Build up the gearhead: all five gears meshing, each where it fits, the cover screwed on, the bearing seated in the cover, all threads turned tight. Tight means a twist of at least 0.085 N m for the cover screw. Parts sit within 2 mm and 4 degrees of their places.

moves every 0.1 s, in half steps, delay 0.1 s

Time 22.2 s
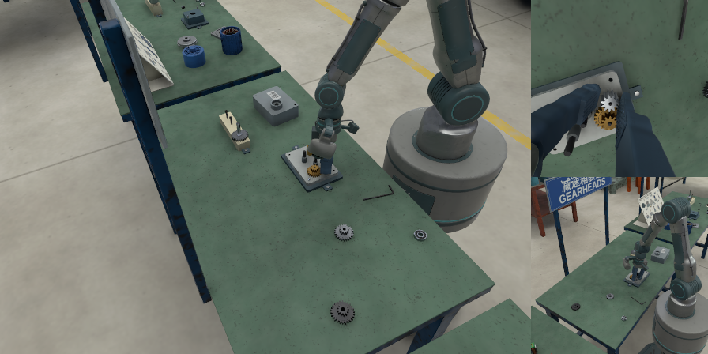C546 R529717464497598483487482403029e583574480

R506442472500504500500
R509442444500508500503
R512462414500512500500
R513484398500514500504
R514498391501516498500
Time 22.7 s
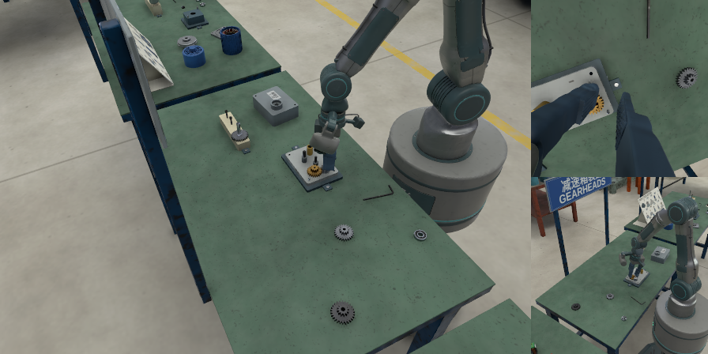C546 R530705451496599484480483403033e594571476

R515498389501516498500
R515498389498516499500
R514500391497516500503
R514504394498516499500
R514512401498516499500
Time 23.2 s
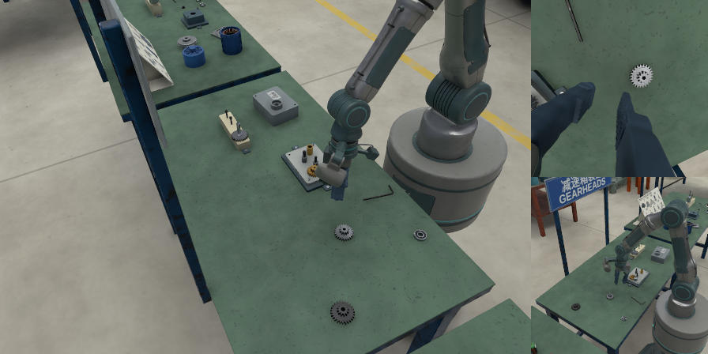C546 R532705425494599486468485407036e592572468

R511526431498510499500
R506536465497506500500
R503528490497502500500
hold
hold
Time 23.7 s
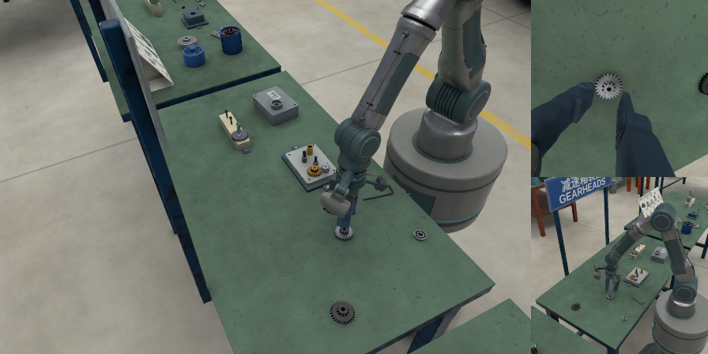C546 R534712410494599486460485410036e587576458

R502496501500500500500
R500498500
hold
hold
hold
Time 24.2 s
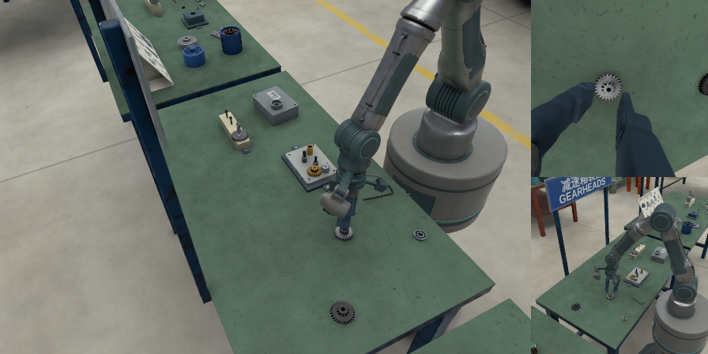C546 R534712410494599486460485410036e587576458

hold
R500498503
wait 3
R503512500500500500497
R503528500500498500496
R503538500
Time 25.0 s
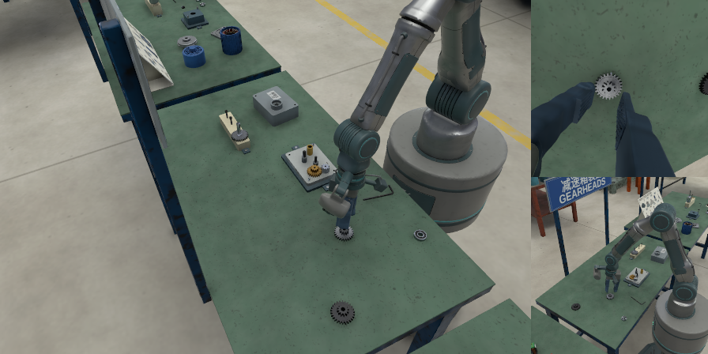C546 R534713410494599486460485410036e586577457

R503538500
R503532502
R503524502
hold
R503502502
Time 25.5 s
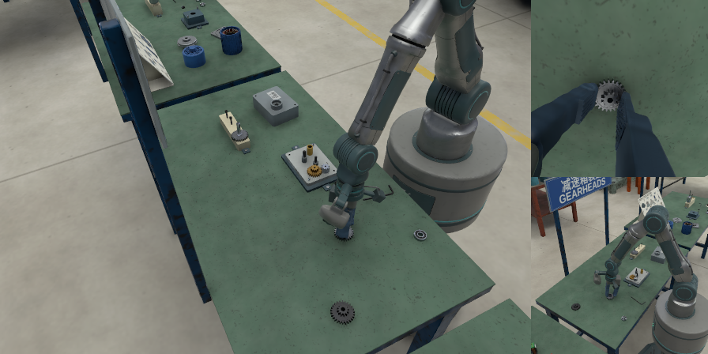C546 R534722410494599486461485409032e581580453

hold
R502498501500500500483
hold
hold
hold
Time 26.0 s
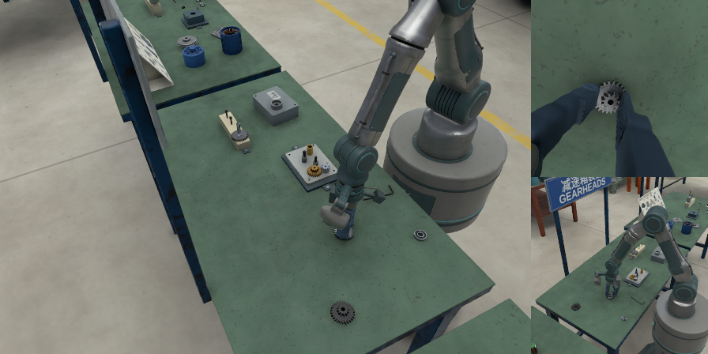C546 R534723410494599486461485409024e580581453

hold
hold
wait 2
R502474501
R500448503
R498422509499502502500
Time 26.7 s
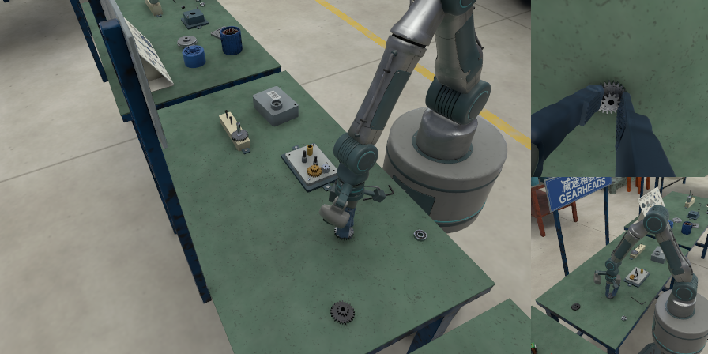C546 R534720410494599486461485409024e581580453

R497414520500508500500
R489424544500518500500
R482446571500528500500
R478472591500536500500
R476488599501538498500
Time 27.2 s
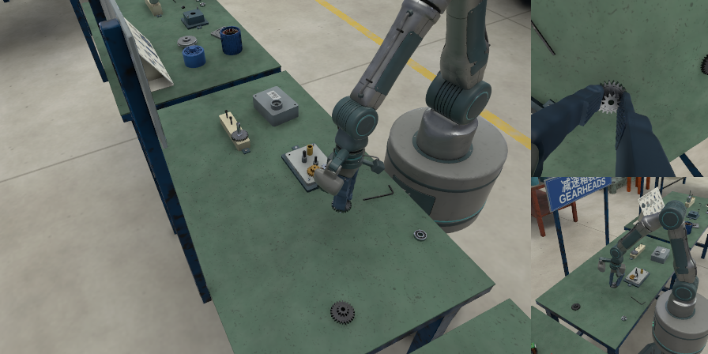C546 R531702424491599486445484418024e594572468

R476498599501540498500
R476498599502540501500
R476498599502540501500
R478498601503540500500
R476500599503540500500
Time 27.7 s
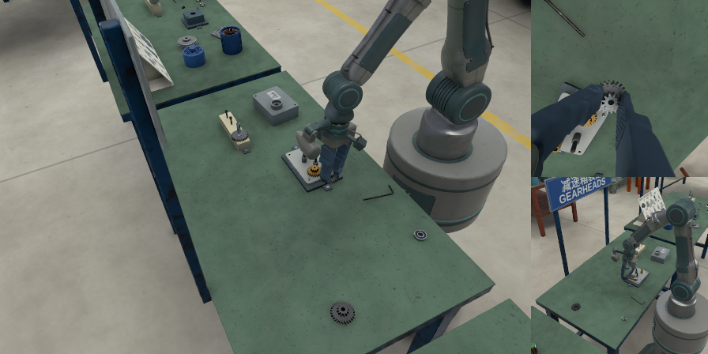C546 R526702446488599489422484440024e596571475

R476500599502540501500
R476500599502540501500
R478502593503536500500
R484516568503528500500
R492528541504516501500
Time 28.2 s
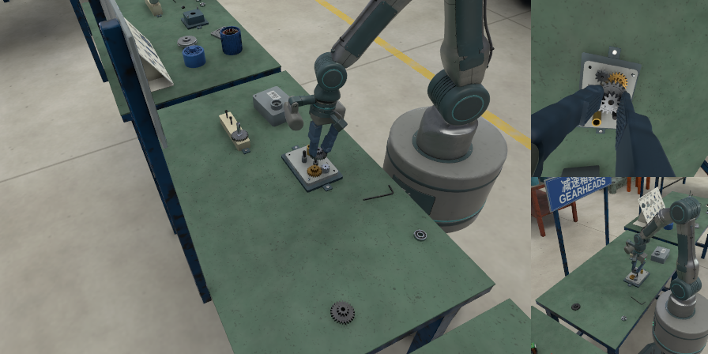C546 R520703471486599493406485469024e595570481

R498522519503508502500
R501508506
hold
hold
R503504500
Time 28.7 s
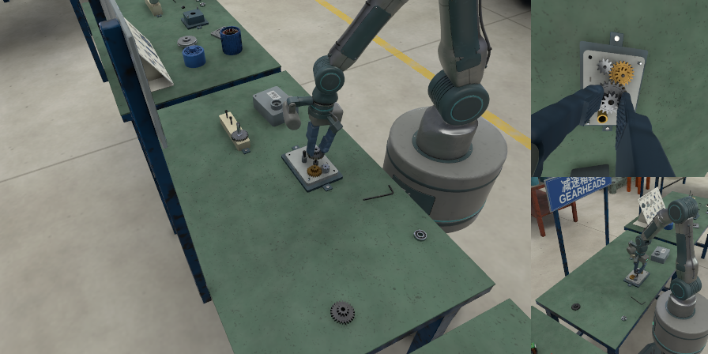C546 R519707475485599495405484474024e591571482

R504510501
R503510502
R503508502
R503512500
R503516500
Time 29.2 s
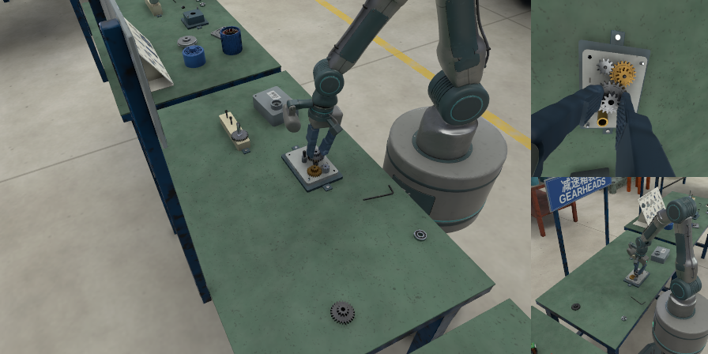C546 R519710475485599495405484474024e589572482

R503514500
R503510500
R503512500
R503512500
R503506500
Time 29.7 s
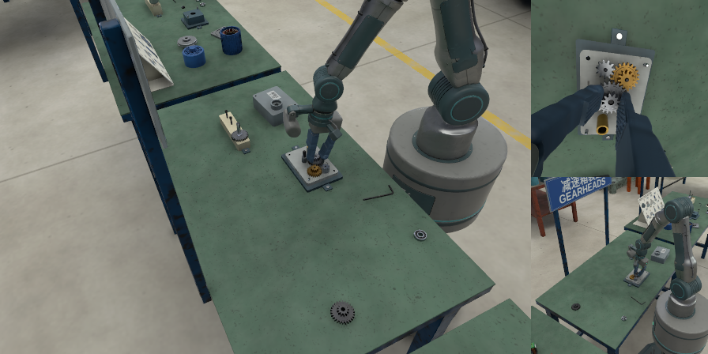C546 R519715475485599495405484474024e584574482

hold
hold
R502500501500500500510
R502500501500500500505
hold
hold
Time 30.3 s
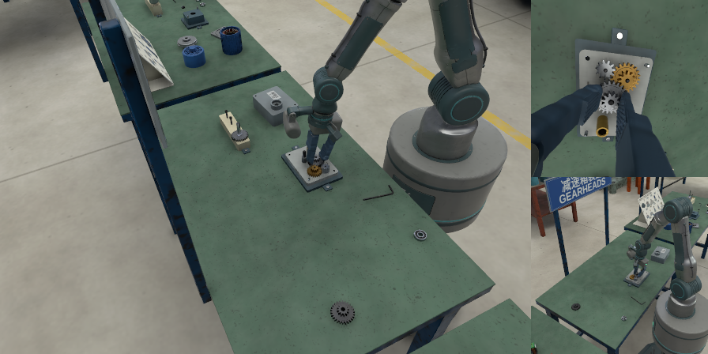C546 R519715475485599495405484474029e584574481

R504486501
R503466500
R505448484500496503500
R505440456500490503500
R508450429500482500500
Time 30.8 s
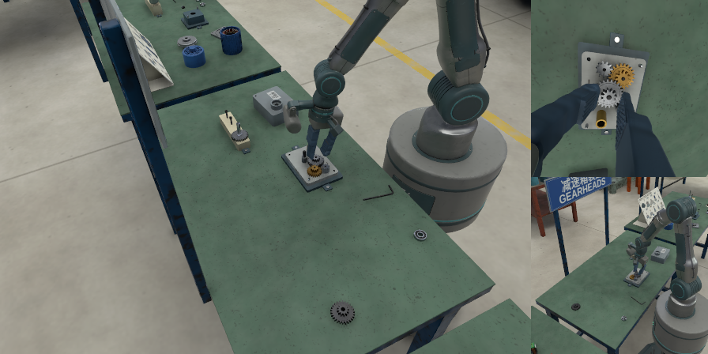C546 R519708473484599495405483472029e589572482

R508474406500474497500
R507492393498470499503
R509498387498470499500
R511498388497470500500
R511500388498468499500
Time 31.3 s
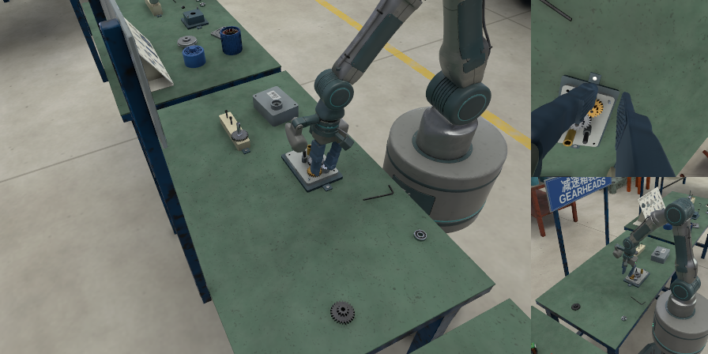C546 R520703444486599492416484449032e592572473

R511498388498468499500
R511498388498470499500
R511498388497470500500
R508500389497470500500
R508500389497470500503
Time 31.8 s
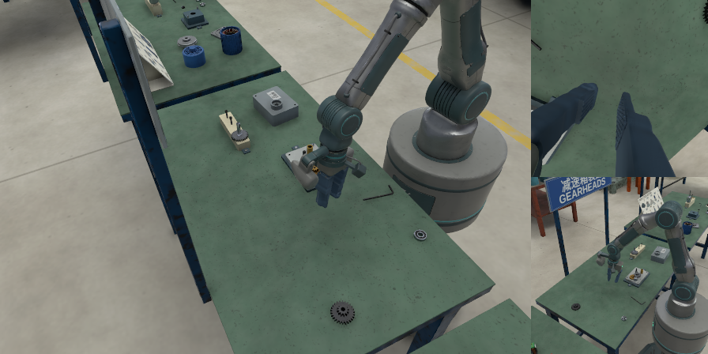C546 R522703419489599490431485430032e588574465

R509500387497468500500
R511498388498468499500
R511498388498470499500
R509500390498470499500
R509500390497470500500
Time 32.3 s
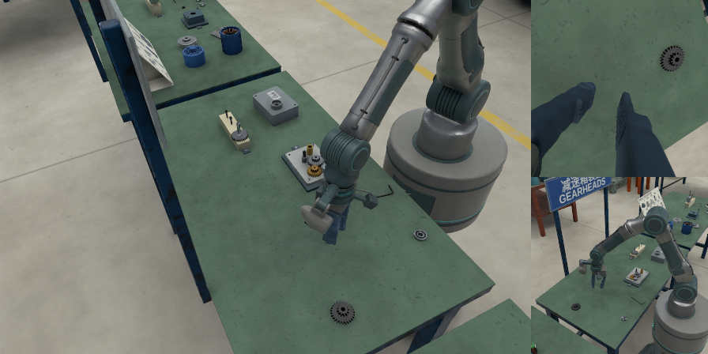C546 R524703390492599487452485414035e584580451

R508500389497470500500
R508498389498470499500
R509506394498470499503
R508518406497474500500
R507534430497480500500
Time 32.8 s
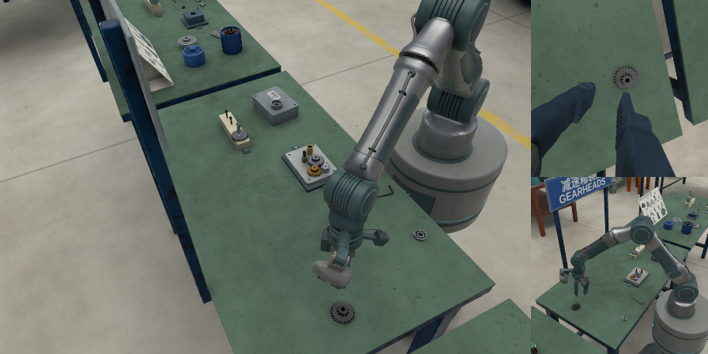C546 R525704359497599486478486403038e579592432

R504544461
R501538486497496500500
hold
R500502503
hold
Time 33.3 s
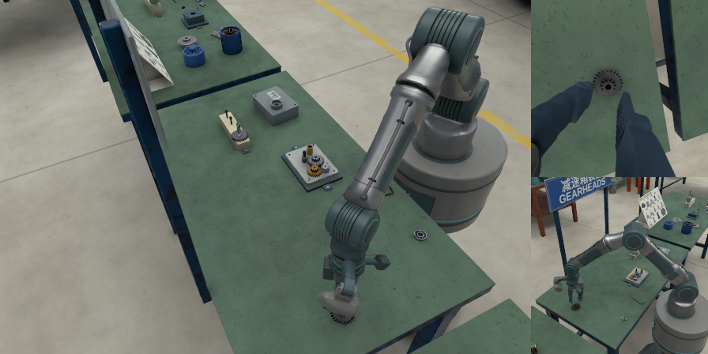C546 R525712354497599485483485403038e576597427

hold
hold
R500512500501500498497
R500528500501500498495
R500540500
R500538503
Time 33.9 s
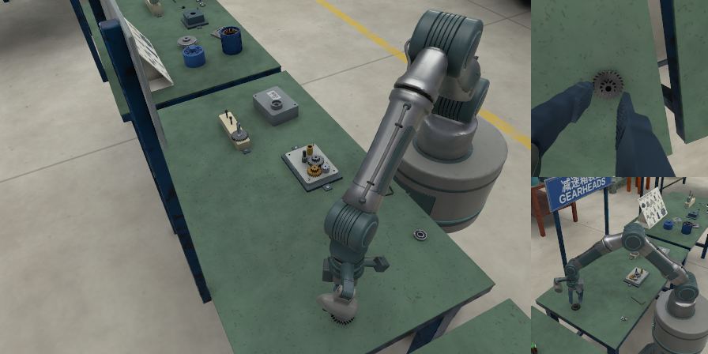C546 R525715353498599485483485403038e575598426

R501532506499498502500
R501522506
R502512504
hold
hold
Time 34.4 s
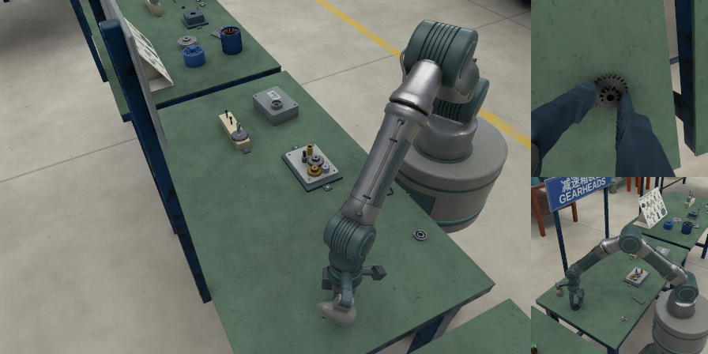C546 R525722354498599485484485402033e574601424

R500498503500500500484
hold
hold
R502498501
hold
hold
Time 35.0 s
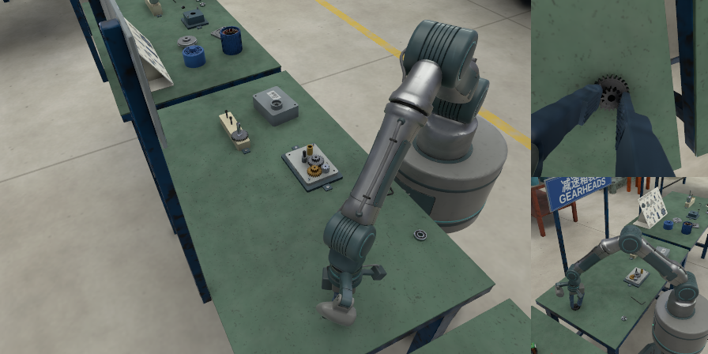C546 R525722354498599485484485402026e573601424

R502474501
R500446503
R498418509
R498410523500498500500
R493424552500494500500
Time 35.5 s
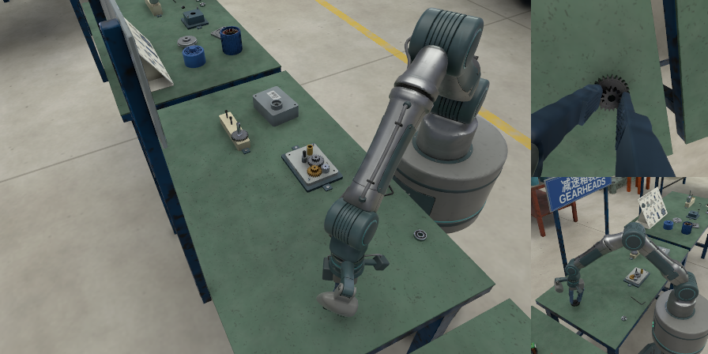C546 R525711355497599485484485402026e576597427

R491448583500492500500
R488472603500490497500
R487488612501488498500
R487496615501488498500
R490498614502488501500
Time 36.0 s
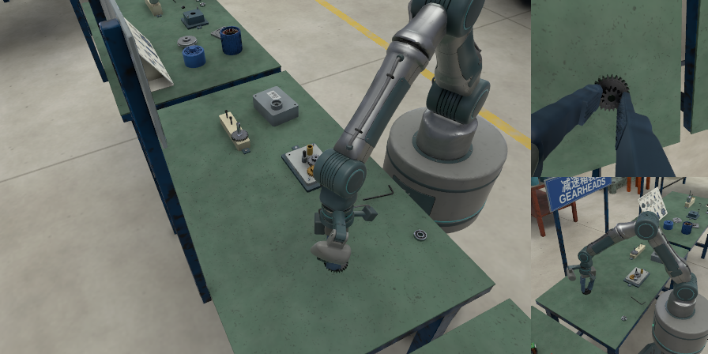C546 R523702378499599484493484402026e579586442

R490496614502488501500
R488498613503488500500
R488498613503488500500
R488498613503488500500
R487496615502488501500
